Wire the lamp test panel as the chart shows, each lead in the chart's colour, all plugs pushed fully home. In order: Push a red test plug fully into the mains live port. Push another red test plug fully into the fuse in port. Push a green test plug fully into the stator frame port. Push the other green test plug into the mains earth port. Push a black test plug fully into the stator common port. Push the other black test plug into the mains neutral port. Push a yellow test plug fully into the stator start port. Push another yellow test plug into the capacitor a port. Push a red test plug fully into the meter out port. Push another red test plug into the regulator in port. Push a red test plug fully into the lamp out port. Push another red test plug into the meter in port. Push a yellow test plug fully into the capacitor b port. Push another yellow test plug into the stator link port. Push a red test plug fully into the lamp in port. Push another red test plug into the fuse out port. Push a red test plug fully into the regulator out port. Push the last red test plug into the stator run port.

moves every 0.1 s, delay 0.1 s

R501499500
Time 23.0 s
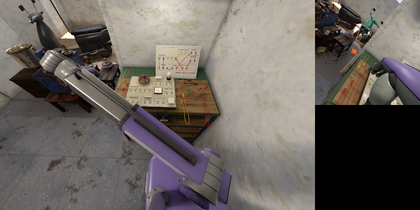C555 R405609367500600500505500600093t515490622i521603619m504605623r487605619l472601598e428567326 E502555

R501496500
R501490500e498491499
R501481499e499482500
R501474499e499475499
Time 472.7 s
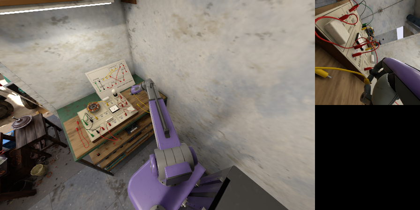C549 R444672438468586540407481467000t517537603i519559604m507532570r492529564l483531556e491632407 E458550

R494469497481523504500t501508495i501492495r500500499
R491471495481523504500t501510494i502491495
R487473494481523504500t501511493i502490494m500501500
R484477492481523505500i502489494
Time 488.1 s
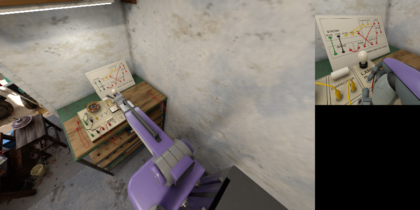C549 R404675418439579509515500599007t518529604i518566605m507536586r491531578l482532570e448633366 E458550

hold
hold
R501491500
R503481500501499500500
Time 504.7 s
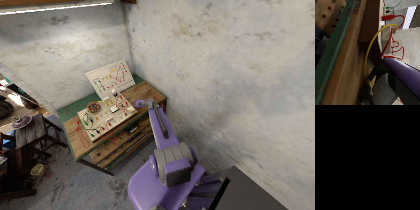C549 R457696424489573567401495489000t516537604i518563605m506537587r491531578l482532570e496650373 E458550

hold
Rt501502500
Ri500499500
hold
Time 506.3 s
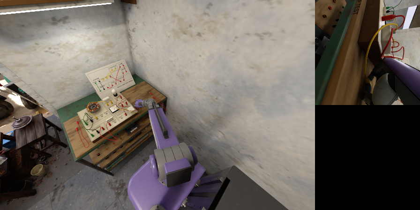C549 R457696423489573567401495489000t517540603i518562604m507533577r492529569l483530560e496650373 E458550

R499497500i500501500m500500501
Rt500499500i500501500
R501500500
R501502500
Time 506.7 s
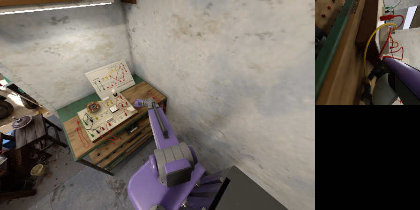C549 R456695423489573567401495489000t517538603i519564604m507533579r492530572l483530561e495649373 E458550

R500502500
R500501500t500497500m500501502r500500502l500500503
Rt500497501i500499500
Rt500500501m499503507r500502506l499502509
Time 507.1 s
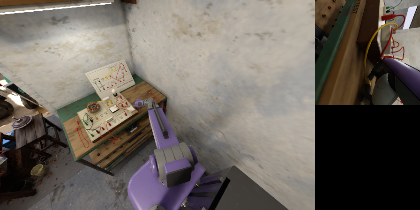C549 R456696424489573567401495489000t517537603i519564604m507533580r492530573l483530563e495650373 E458550

Rt500504501i500496500
Ri500496500m500502505
Rt500502500i499498500l500501502
Rt501500499i500498499m501500500r500499499l500501500
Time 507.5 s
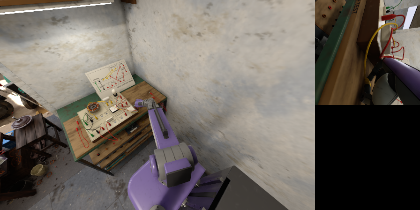C549 R456696424489573567401495489000t517538604i519562605m506536586r492532578l482532570e495650373 E458550

Rt501503497i501496497m500499496r500499496l501500497
Rt501505496i501494496m500498496l502499496
Rm500498496r500499496l502499496
Rt501506497i501494497m500498496r500499496l502499496
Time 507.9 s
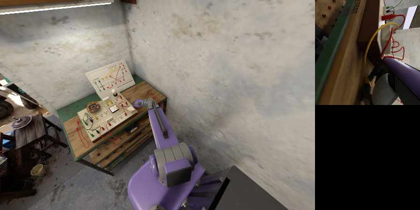C549 R456696424489573567401495489000t518538603i519561603m507535584r492531576l483532568e495650373 E458550

Rm500498496r500499496l501499496
Ri501494497m500499496r500499496l501499496
Rt500507497i501493497m500499496r500499496l501499496
R500501500m500499496r500499496
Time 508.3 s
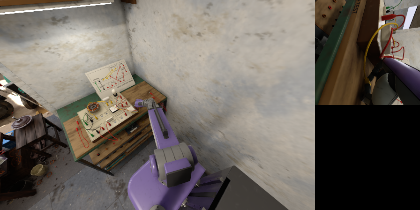C549 R456696424489573567401495489000t518539603i519560603m507533578r492530571l484530562e495650373 E458550

R500502500m500499496r500499496l500500498
R500503500t501507496m500499496r500499496
R501503500
Rm500500497r500500496l500501499
R500503500
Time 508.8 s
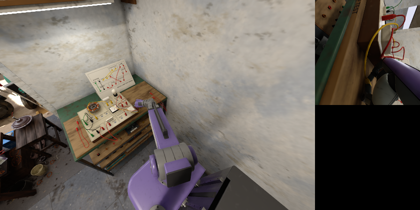C549 R456697424489573567401495489000t516539603i519560604m507532574r492528567l483530559e495650373 E458550

hold
Rm500501498r499500497l501501500
hold
R500502500t502508496i501491496
R500498500t502511494i502489494r500501499l500500501
R500491500500500500500t503511494
R498476502498501502500t503512493i503488493
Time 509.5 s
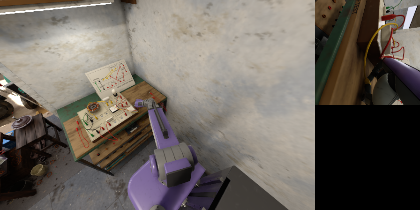C549 R456696424489573567401495489000t517539603i519560604m507533570r492529564l483531557e495650373 E458550

R494461505495501503500
R487448509489503506500l501500500
R481440513483505509500
R475439514478506511500
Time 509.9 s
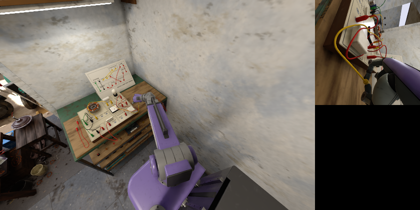C549 R454683425487578562401490492000t517539603i527558603m507533570r492529564l483531557e494638376 E458550

R470442512475507512500
R462453504473507511500t504512492
R456463496473507510500
R451474489472508509500
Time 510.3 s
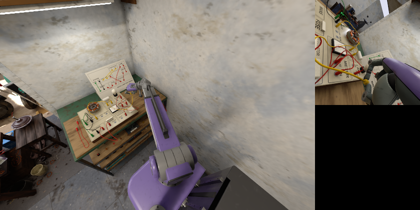C549 R442661428479591535403475507000t516540604i527557603m507533570r492529564l483531556e486619388 E458550

R450482485472508508500t505512492i494489493
R448489482471508507500
R449495479471508505500
R449499477472509504500t505513491i500489493
